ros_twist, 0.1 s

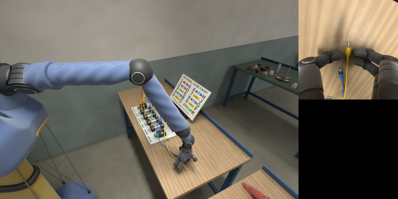R -27 -1067 862, -1 1 -100, -59 81 1, 30, tips 0 -27 159, 15 25 160, -15 25 160. Base. Camera -621 -824 1847, 82 -2 -57, -4 -100 -2

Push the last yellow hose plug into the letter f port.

twist: {linear: {x: 0.001, y: 0.007, z: -0.020}, angular: {x: 0.00, y: 0.00, z: 0.00}}
gripper: {position: 0.030}
thumb: {thumb_x: 0.000, thumb_y: 0.000, thumb_z: 0.000}
index: {index_x: 0.000, index_y: 0.000, index_z: 0.000}
middle: {middle_x: 0.000, middle_y: 0.000, middle_z: 0.000}
cmd_vel: {linear: {x: 0.000, y: 0.000}, angular: {z: 0.00}}
